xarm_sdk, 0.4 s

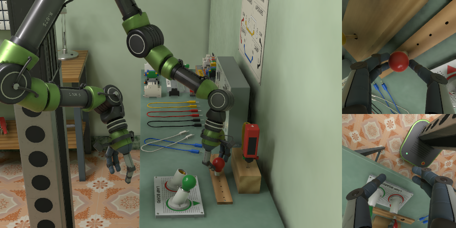R 161 -244 115, 0 0 -100, -57 82 0, 56, tips 0 -37 145, 12 36 146, -12 36 147. L 488 -91 59, 23 21 -95, -71 -64 -31, 38, tips 0 28 145, 12 -27 147, -12 -26 146. Base. Camera 239 -1514 906, 5 91 -42, 100 -5 1
right.set_servo_cartesian([161.1, -243.6, 114.8, 180.0, -0.1, -145.3])
right.set_gripper_position(376)
right.move_thumb(0.0, -37.0, 145.5)
right.move_index(11.5, 35.5, 146.4)
right.move_middle(-11.5, 36.1, 146.5)
left.set_servo_cartesian([487.7, -90.9, 59.1, -162.0, 0.1, -48.0])
left.set_gripper_position(254)
left.move_thumb(0.0, 28.2, 145.2)
left.move_index(11.5, -27.0, 146.5)
left.move_middle(-11.5, -26.1, 146.4)
base.move(0.0, 0.0, 0.0)

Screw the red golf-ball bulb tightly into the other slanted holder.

right.set_servo_cartesian([161.2, -243.6, 114.8, 180.0, -0.1, -145.3])
right.set_gripper_position(380)
right.move_thumb(0.0, -37.4, 145.4)
right.move_index(11.5, 35.5, 146.1)
right.move_middle(-11.5, 36.4, 146.7)
left.set_servo_cartesian([485.7, -92.0, 78.7, -162.0, 0.1, -48.0])
left.set_gripper_position(153)
left.move_thumb(0.0, 16.9, 142.6)
left.move_index(11.5, -18.0, 144.5)
left.move_middle(-11.5, -18.1, 144.4)
base.move(-0.1, -0.1, 0.0)
